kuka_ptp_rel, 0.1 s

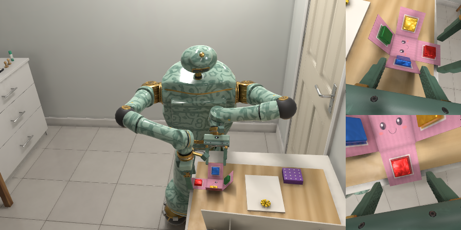R joints 118 17 -99 86 -105 91 -45, 576 -20 32, 0 15 -99, 100 -8 -1, 84. L joints 125 28 -106 138 -164 107 76, 508 83 67, 71 -4 -71, -7 -100 -1, 64. Torso joints 142. Base. Camera 1632 53 1005, -85 -11 -52, -9 99 -5

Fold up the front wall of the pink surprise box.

R: PTP_REL {A1 0.76, A2 -1.60, A3 -1.31, A4 -1.06, A5 -0.40, A6 1.59, A7 -0.28}
L: GRIP(60.2)
